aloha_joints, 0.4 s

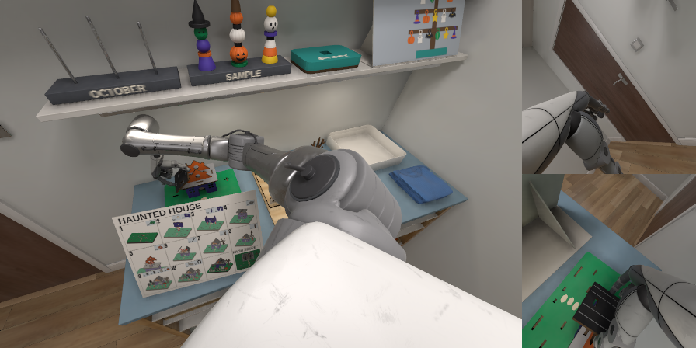R joints 47 39 -39 76 57 -97 -19, 658 -353 968, -40 -49 -77, 48 60 -63, 53, tips 11 4 134, 16 97 136, 7 49 68, -11 46 61. L joints -10 52 -20 133 -7 -50 57, 521 355 1041, 46 0 -89, -89 0 -46, 104, tips 9 10 133, 25 -112 135, 6 -113 135, -11 -113 131. Torso joints 871. Base. Head -58 47. Camera 98 -66 1570, 36 -58 -73, -85 -53 0
[-0.183, 0.907, -0.342, 2.315, -0.130, -0.869, 1.001, 1.00, 0.009, 0.010, 0.133, 0.025, -0.112, 0.135, 0.006, -0.113, 0.135, -0.011, -0.113, 0.131, 0.817, 0.689, -0.682, 1.330, 1.001, -1.694, -0.336, 0.51, 0.011, 0.004, 0.134, 0.016, 0.097, 0.136, 0.007, 0.049, 0.068, -0.011, 0.046, 0.061, 0.871, 0.000, 0.000, 0.000, -1.014, 0.821]

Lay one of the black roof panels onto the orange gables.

[-0.185, 0.908, -0.341, 2.315, -0.129, -0.867, 1.002, 1.00, 0.009, 0.010, 0.133, 0.025, -0.112, 0.135, 0.006, -0.113, 0.135, -0.011, -0.113, 0.131, 0.881, 0.681, -0.707, 1.132, 1.005, -1.636, -0.477, 0.36, 0.011, 0.019, 0.134, 0.017, 0.083, 0.136, 0.007, 0.049, 0.068, -0.011, 0.045, 0.061, 0.871, 0.000, 0.000, 0.000, -1.013, 0.821]
